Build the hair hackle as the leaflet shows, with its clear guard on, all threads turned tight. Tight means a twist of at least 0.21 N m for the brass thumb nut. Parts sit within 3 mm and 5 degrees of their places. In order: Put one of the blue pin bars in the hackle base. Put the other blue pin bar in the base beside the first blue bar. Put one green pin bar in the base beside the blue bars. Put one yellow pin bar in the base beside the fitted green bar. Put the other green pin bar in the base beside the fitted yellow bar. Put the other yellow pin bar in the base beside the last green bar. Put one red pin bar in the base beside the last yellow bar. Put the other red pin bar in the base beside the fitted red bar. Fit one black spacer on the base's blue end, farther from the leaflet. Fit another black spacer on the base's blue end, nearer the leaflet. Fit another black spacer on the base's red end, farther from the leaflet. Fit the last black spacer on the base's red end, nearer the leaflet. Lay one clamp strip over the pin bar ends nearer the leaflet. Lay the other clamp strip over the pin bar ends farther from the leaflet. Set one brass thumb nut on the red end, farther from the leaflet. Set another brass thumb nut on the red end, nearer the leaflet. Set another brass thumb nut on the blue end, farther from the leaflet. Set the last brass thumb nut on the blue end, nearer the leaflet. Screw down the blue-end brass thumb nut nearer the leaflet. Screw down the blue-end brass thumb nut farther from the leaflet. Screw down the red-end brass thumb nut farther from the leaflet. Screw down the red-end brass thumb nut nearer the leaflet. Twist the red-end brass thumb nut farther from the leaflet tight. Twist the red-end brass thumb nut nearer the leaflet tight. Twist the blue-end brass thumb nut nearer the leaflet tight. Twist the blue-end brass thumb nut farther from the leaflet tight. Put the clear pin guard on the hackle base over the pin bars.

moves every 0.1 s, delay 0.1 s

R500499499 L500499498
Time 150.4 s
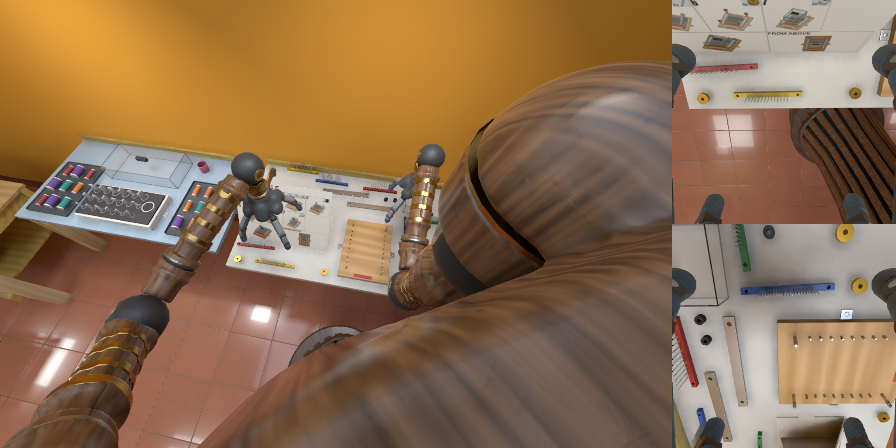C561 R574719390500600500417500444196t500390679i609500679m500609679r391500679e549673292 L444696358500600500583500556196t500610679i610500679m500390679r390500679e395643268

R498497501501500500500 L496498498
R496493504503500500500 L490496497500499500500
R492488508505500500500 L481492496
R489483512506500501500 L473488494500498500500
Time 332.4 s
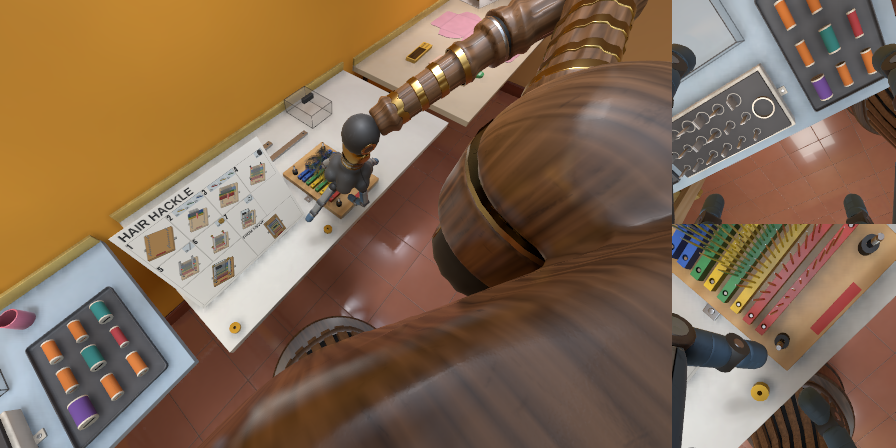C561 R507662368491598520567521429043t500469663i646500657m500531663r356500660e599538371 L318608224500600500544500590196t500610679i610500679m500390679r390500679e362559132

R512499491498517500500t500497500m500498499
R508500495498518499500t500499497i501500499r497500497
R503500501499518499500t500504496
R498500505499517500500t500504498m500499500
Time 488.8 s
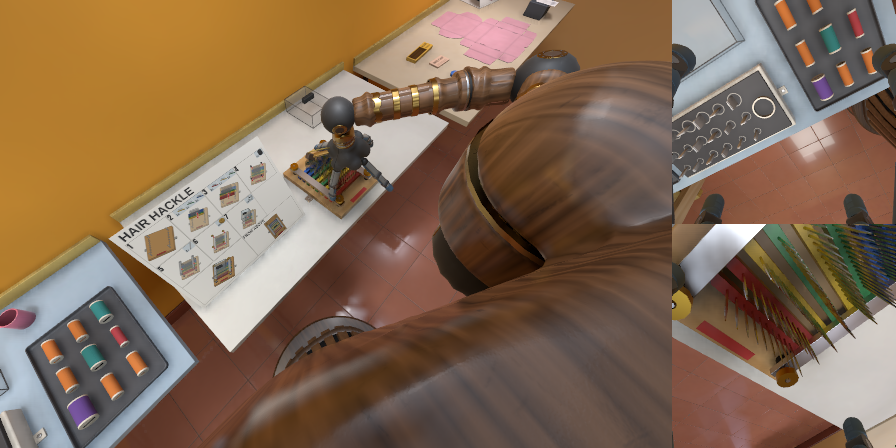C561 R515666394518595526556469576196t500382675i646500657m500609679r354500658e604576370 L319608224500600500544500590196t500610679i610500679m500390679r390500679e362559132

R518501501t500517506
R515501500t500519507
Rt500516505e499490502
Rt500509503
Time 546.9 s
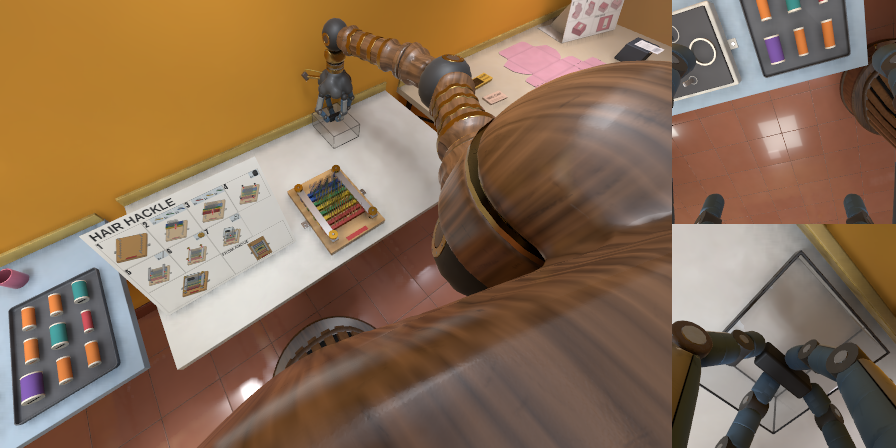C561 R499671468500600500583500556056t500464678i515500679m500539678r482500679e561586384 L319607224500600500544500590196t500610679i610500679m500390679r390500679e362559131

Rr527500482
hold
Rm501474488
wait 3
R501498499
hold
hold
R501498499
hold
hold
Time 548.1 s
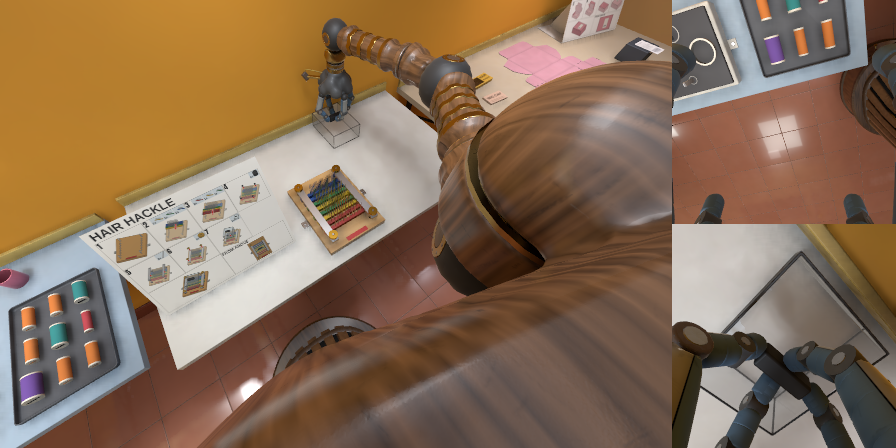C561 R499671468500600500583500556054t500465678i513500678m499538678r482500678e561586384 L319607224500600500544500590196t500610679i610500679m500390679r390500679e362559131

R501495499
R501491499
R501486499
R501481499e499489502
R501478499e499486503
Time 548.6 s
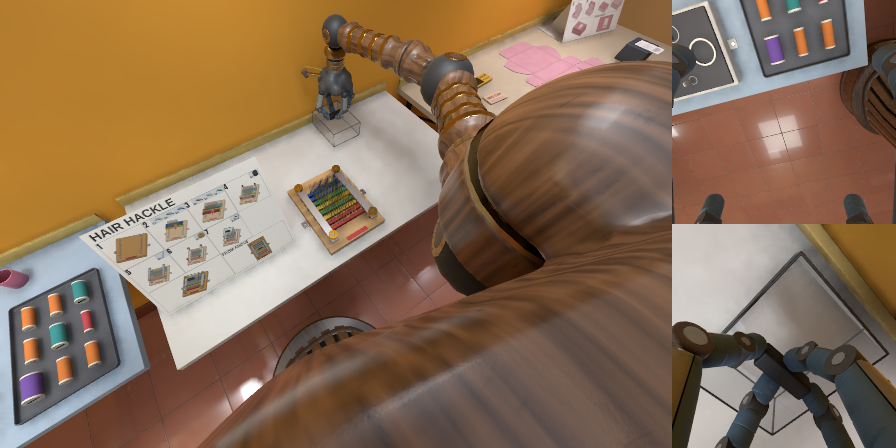C561 R499667468500600500583500556054t500465678i513500678m499538678r482500678e562584384 L319607224500600500544500590196t500610679i610500679m500390679r390500679e362559131

R501479499
R501484499
R501489500
R501494500
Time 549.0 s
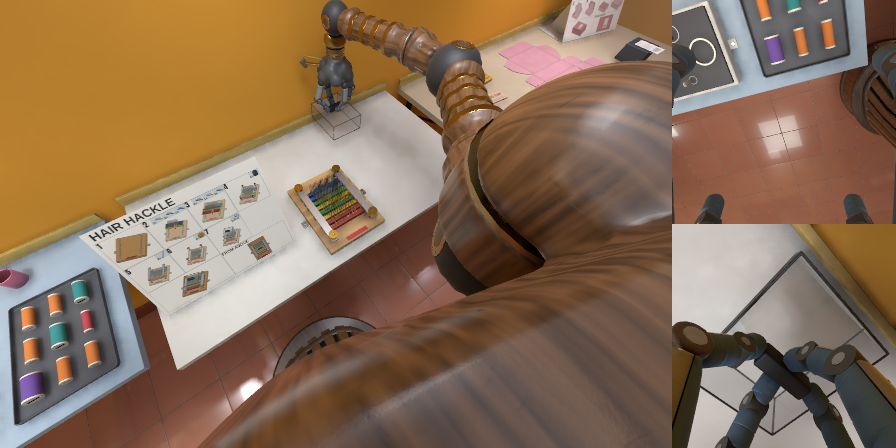C561 R499659468500600500583500556054t500465678i513500678m499538678r482500678e563579385 L319607224500600500544500590196t500610679i610500679m500390679r390500679e362558131

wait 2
Rr526500483
hold
R502495498
R502488497
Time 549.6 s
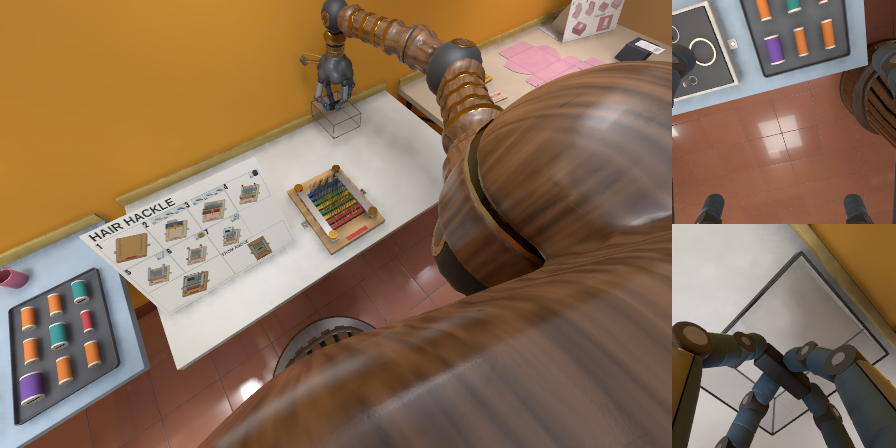C561 R499658468500600500583500556054t500465678i513500678m499538678r482500678e563579385 L319607224500600500544500590196t500610679i610500679m500390679r390500679e362558131

R501480492
R500473483
R501474470e523489496
R501482457500500500500e530494493
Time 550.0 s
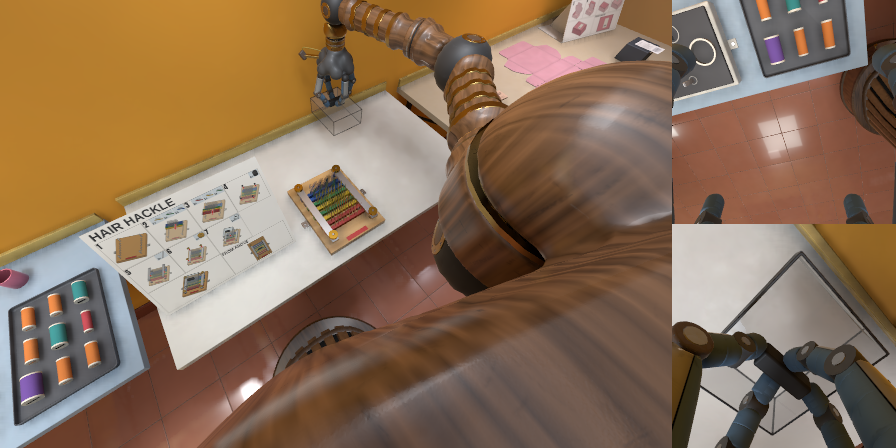C561 R499650464500600500583500556054t500465678i513500678m499538678r482500678e568576384 L319607224500600500544500590196t500610679i610500679m500390679r390500679e363558131

R501491449e531500491
R501496446e529504490
R500497446e527505489
R500498446e523504490
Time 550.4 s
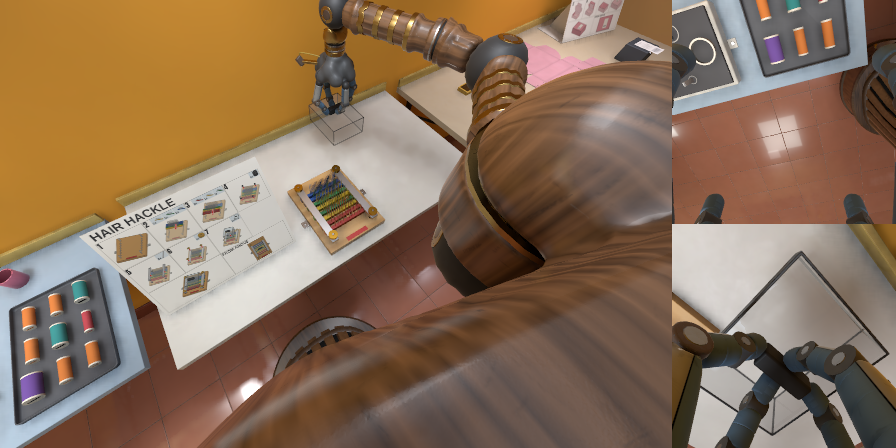C561 R499645443500600502583499556054t500465678i513500678m499538678r482500678e584575380 L319607224500600500544500590196t500610679i610500679m500390679r390500679e362559131

R500498446e520506490
R500498445e519506490
R500498445e517503491
R500498446e514504492
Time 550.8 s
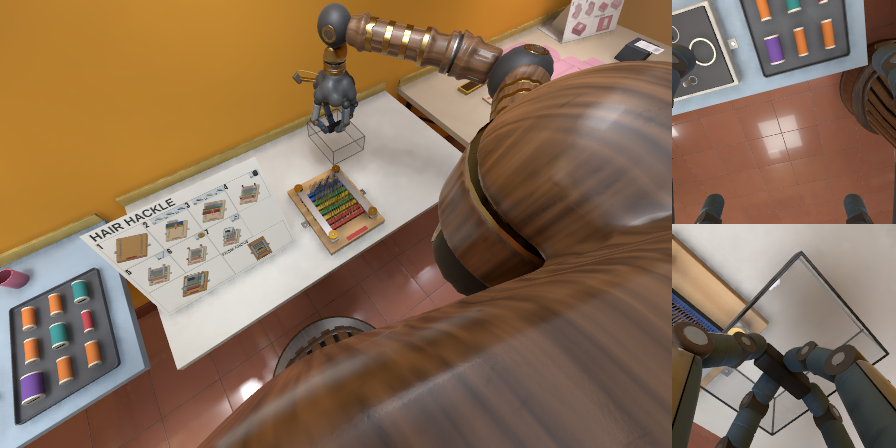C561 R499645419500600502583499556054t500465678i513500678m499538678r482500678e594576375 L319607224500600500544500590196t500610679i610500679m500390679r390500679e362559131

R500498446e511506493
R500499446e510504494
R500498446499500500500
R500497447i470500480m502473488r525501484
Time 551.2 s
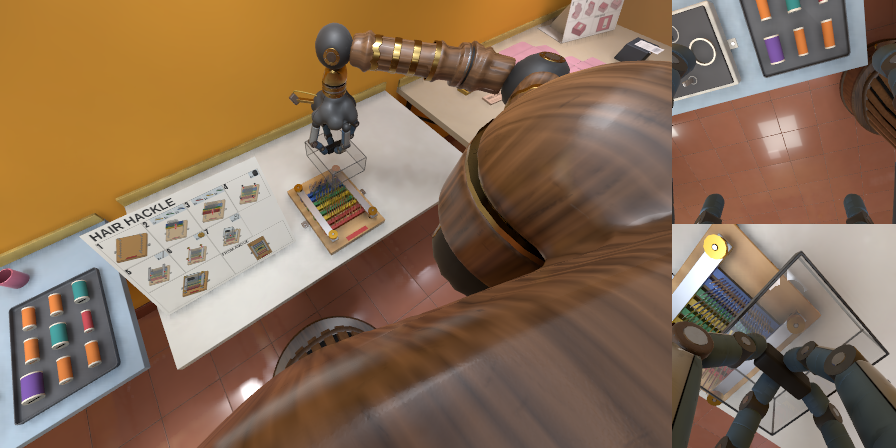C561 R499644396500600501583500556054t500465678i513500678m499538678r482500678e601578371 L319607224500600500544500590196t500610679i610500679m500390679r390500679e362559131

R500499450
R500500457e501504499
R500503470e500503500
R501507485
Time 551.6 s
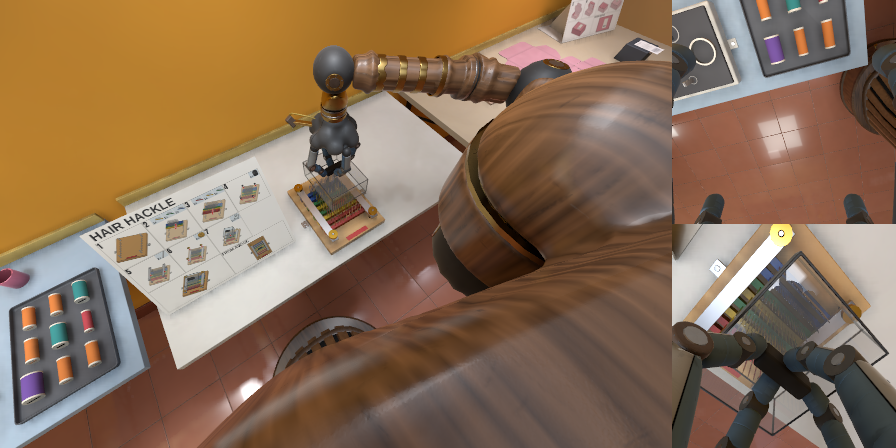C561 R499643374500600502583499556054t500465678i513500679m499538678r482500678e603580370 L318607224500600500544500590196t500610679i610500679m500390679r390500679e362559132

R501508494
hold
hold
hold
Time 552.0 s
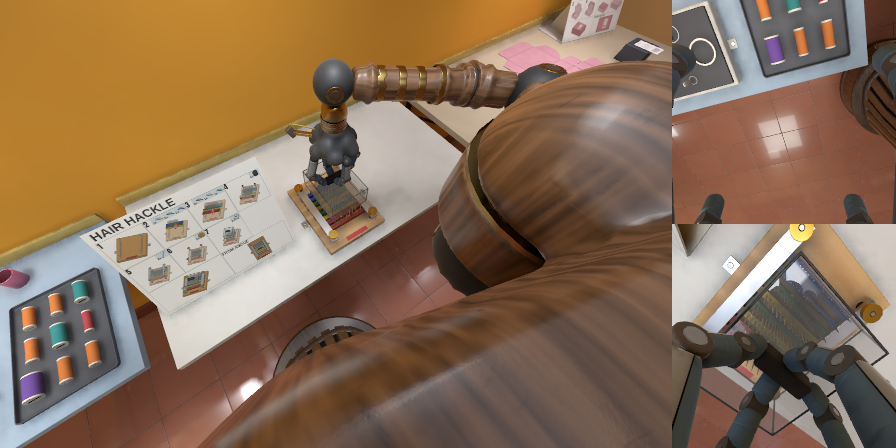C561 R499646370500600501583500556054t500465678i513500679m499538678r482500678e603582369 L318608224500600500544500590196t500610679i610500679m500390679r390500679e362559132

R501503500500500501500
R500508501
R501512501
R501515500
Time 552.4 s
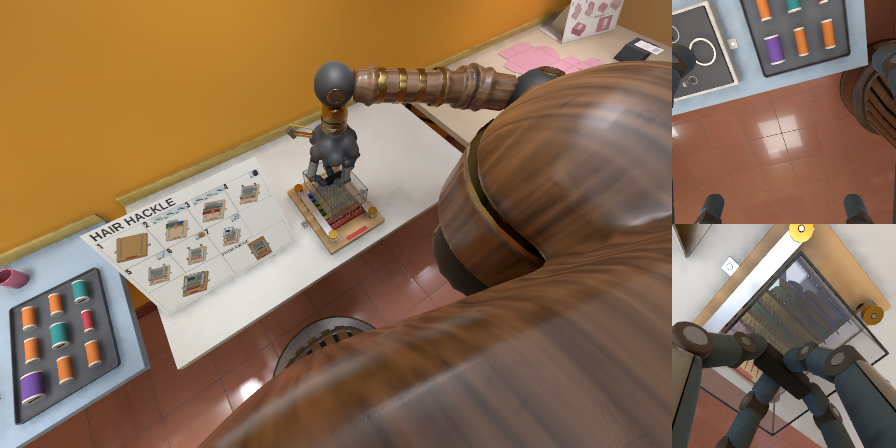C561 R498648371499600501583500556054t500465678i513500679m499538678r482500678e603583369 L318608224500600500544500590196t500610679i610500679m500390679r390500679e362559132

R501516499
R501515499
R501512500e501505499
R501509499e500502500
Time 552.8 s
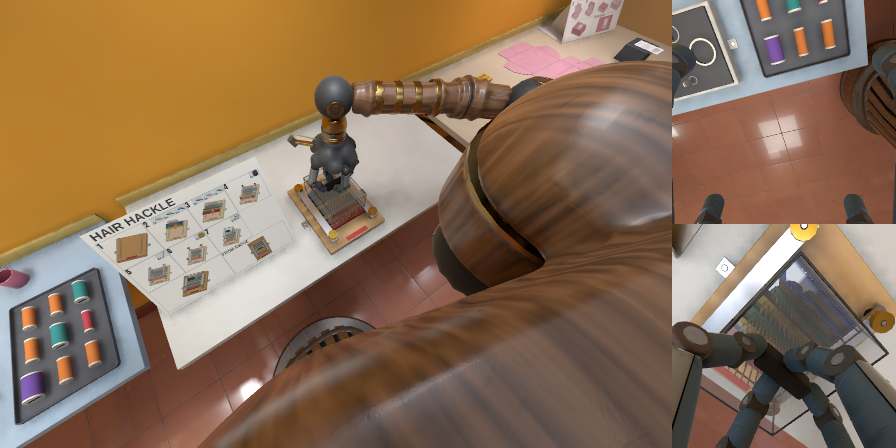C561 R498655371499600501583500556054t500465678i513500679m499538678r482500678e603588368 L318608224500600500544500590196t500610679i610500679m500390679r390500679e362559132

R501504499
hold
hold
R502502500
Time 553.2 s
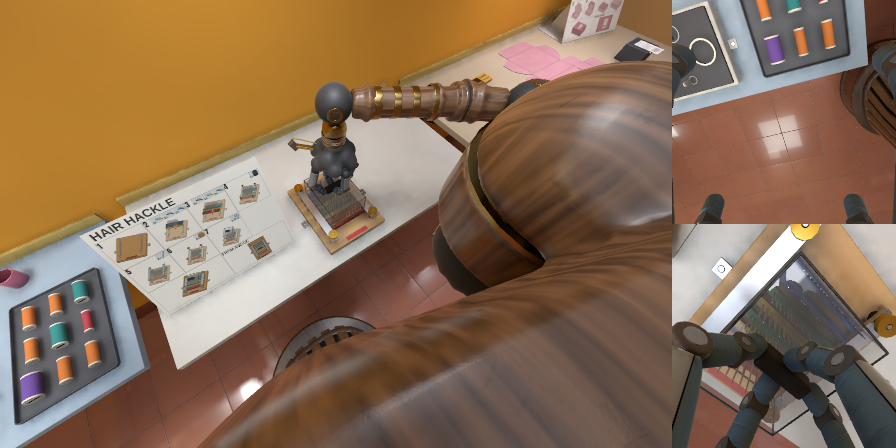C561 R498658371499600501583501556054t500465678i513500679m499538678r482500678e603588367 L318607224500600500544500590196t500610679i610500679m500390679r390500679e362559132

R502504500501500501500
R501505500
R501505500
R501504500t499518492i470500479r524500485
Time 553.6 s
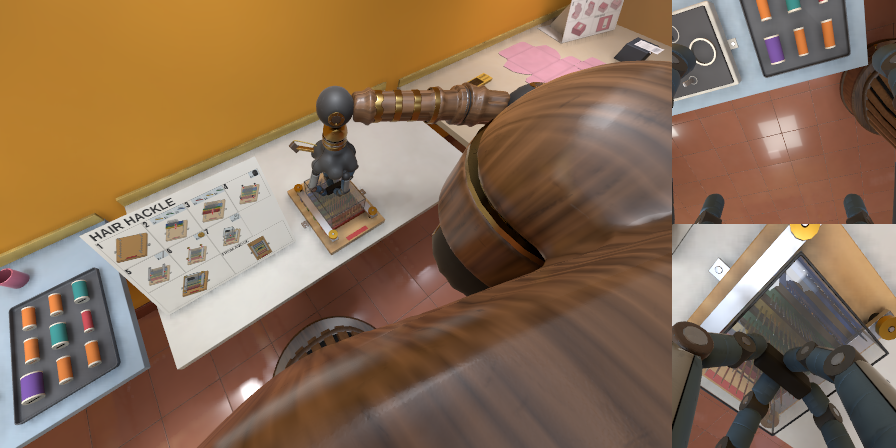C561 R498660371498600501583501556054t500465678i513500679m499538678r482500678e604590367 L318607224500600500544500590196t500610679i610500679m500390679r390500679e362559132

R501503499
R501502499
hold
hold
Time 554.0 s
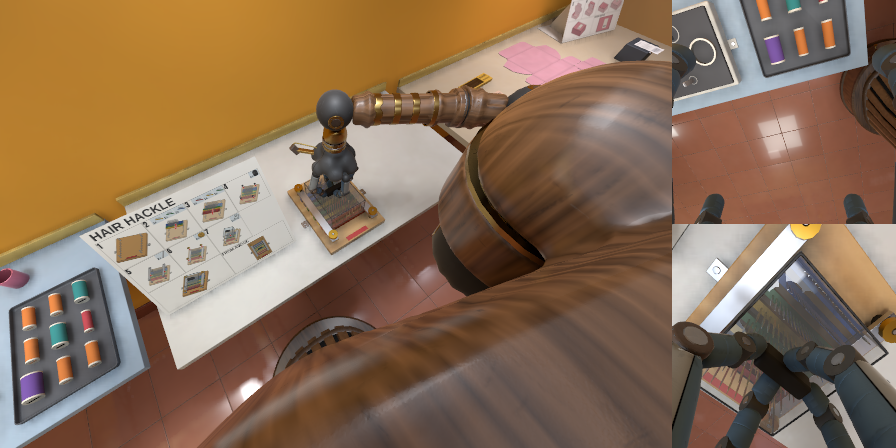C561 R498662371498600501583501556054t500465678i513500679m499538678r482500678e604591366 L318607224500600500544500590196t500610679i610500679m500390679r390500679e362559132

hold
hold
hold
hold
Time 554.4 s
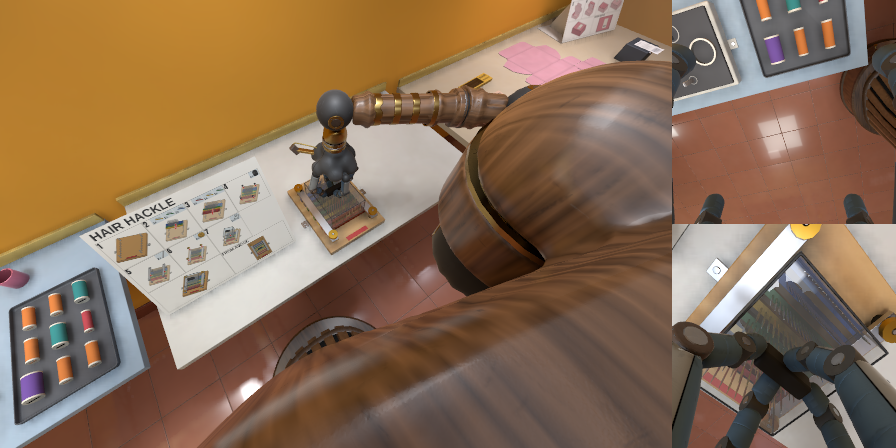C561 R498662371498600501583501556054t500465678i513500679m499538678r482500678e604591366 L318607224500600500544500590196t500610679i610500679m500390679r390500679e362559132

R502500500
hold
hold
hold
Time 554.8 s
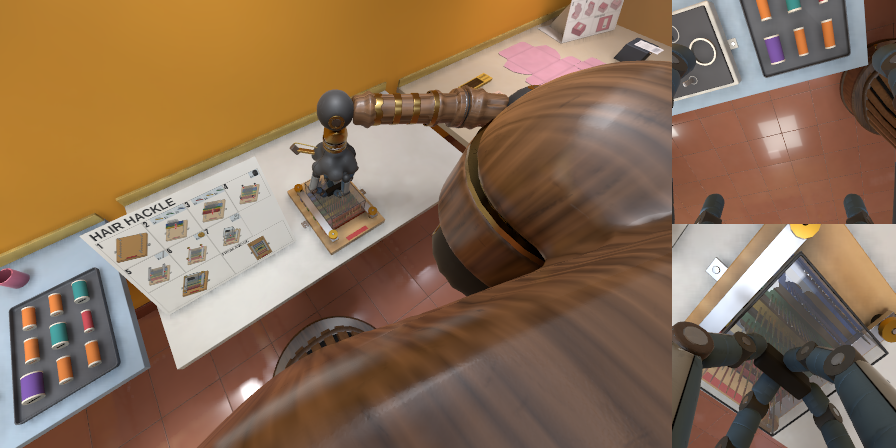C561 R498662371498600501583501556054t500465678i513500679m499538678r482500678e604591366 L318607224500600500544500590196t500610679i610500679m500390679r390500679e362559132

Rt499512495i479500487m501482493r516500491
Rt500503499i495500497m500496499r504500498
Rt500499500i501500500m500501500r499500500
Rt500499500i501500500m500501500r499500500
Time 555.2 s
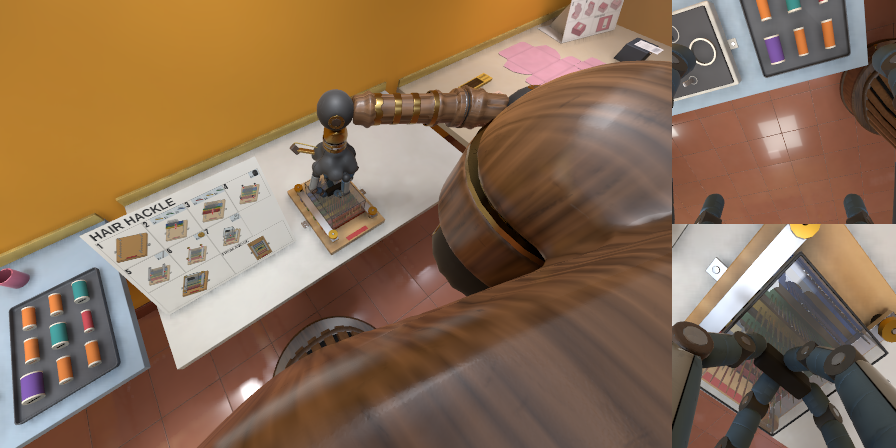C561 R498662371498600501583501556056t500464678i514500679m499539678r481500678e604591366 L318607224500600500544500590196t500610679i610500679m500390679r390500679e362559132

Rt500498500i501500500m500501500r498500500
Rt500498500i502500500m500502500r498500500
Rt500493500i510500499m500507500r490500500
Rt500487500i523500499m501514500r479500500
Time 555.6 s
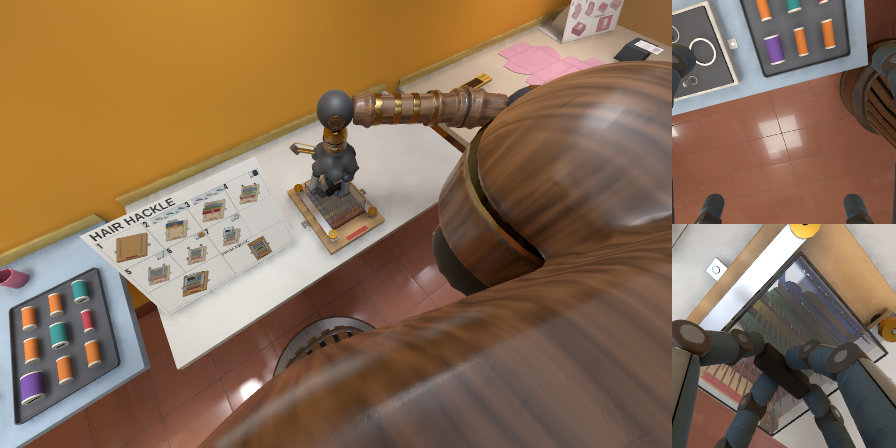C561 R498662371498600501583501556060t500461678i516500679m499541678r479500678e604591366 L318607224500600500544500590196t500610679i610500679m500390679r390500679e362559132

Rt500485501i529500500m501515501r470500500
Rt500491500i525500500
Rt500498500i515500501m500508501r481500500
Rt500502500m500506500r489500500
